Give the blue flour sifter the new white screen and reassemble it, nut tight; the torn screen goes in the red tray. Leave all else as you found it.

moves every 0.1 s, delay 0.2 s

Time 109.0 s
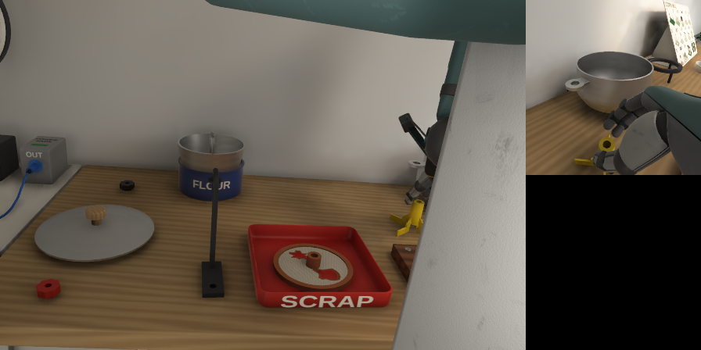C523 R581583434474580555591500542029t515525624i524569625m506569626e580457412

Rt500504500i500495500m500494500
Rt500504500i500495500m500494500
Rt500504500i500495500m500494500
Rt500499500i500495500m500500499
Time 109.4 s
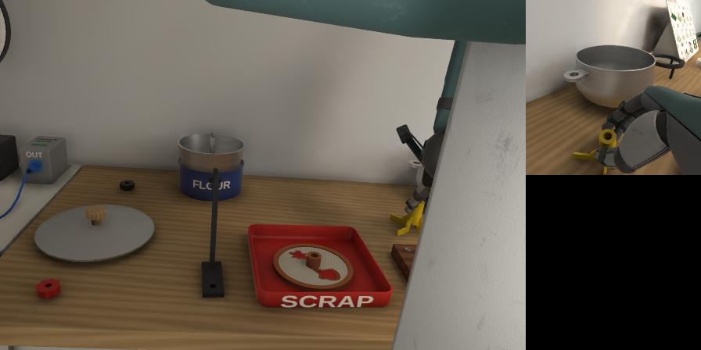C523 R581587434474580555591500542019t515529625i524563625m507562626e580462412

Ri500495500
R500499500t500504499i500499500m500497499
R500495500t501511498i499498499m500494499
R500485500t501515496i499496498m499492498
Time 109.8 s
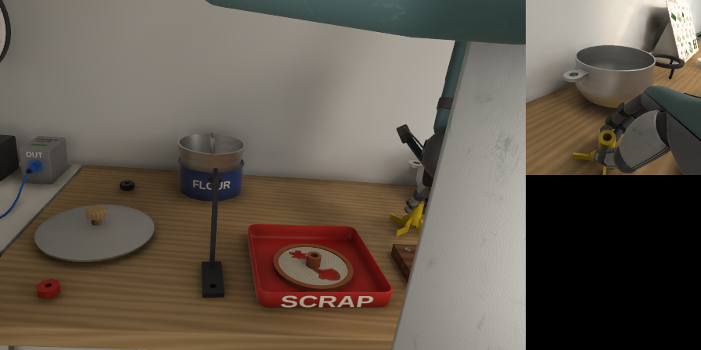C523 R582587434475580555591500542017t515528625i524558626m507562625e580462412

R500476500t501514496
R500472500i499494498m499492496
R500474500m500491496
R500483500t501513496
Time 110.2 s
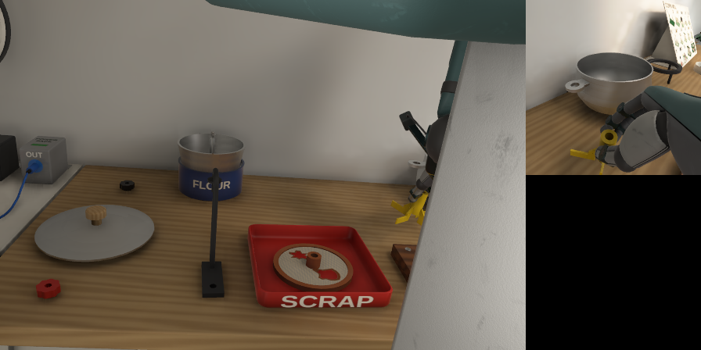C523 R582580434475580555591500542014t516531624i524559625m506560626e580457412

hold
Rt500514496
hold
R499498500t500515496m499491496
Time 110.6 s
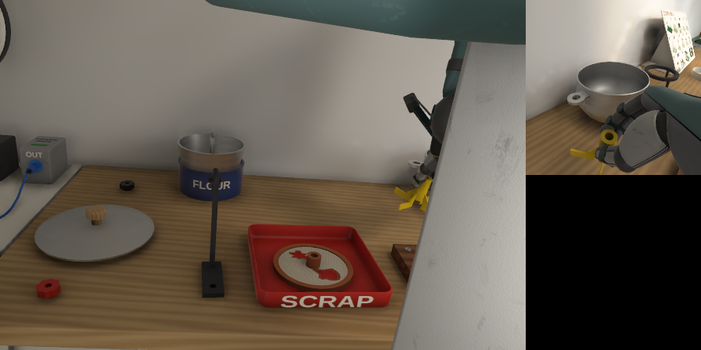C523 R582575434475580555591500542013t516531624i524558625m507560626e580449411

R498487500
R496474501500499500500
R488460503500497500500i498494498m500490496
R479451506501495501500t500516495
R467451509501492501500t500517495i499493498
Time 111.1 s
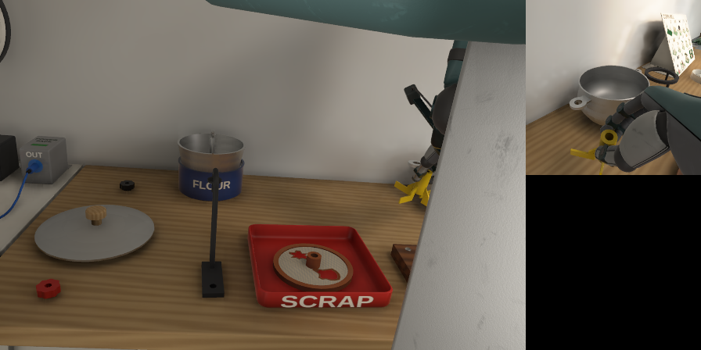C523 R581570434474580555590500543013t516531625i524558625m506560626e579444411

R457455512500489501500
R449463514500487501500m499489495
R445469515501486502500
R441476515501485502500
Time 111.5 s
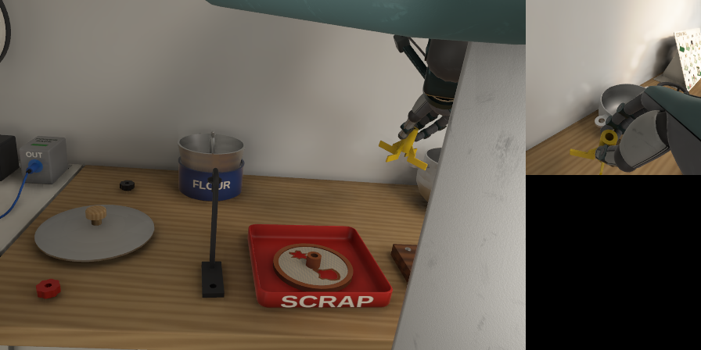C523 R569550438468579552585501552013t515531625i524558625m507560626e568424408

R439481516500485502500
R438486517500485502500
R436489517500484501500
R436493517500484501500
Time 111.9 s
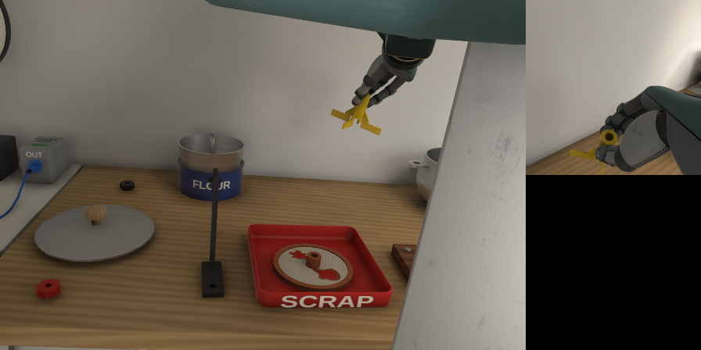C523 R546540444456578545573502568013t515531625i524558625m507560626e551412406

R435496517500485500500
R435501517500485500500
R436505516500485500500
R436510516501486499500
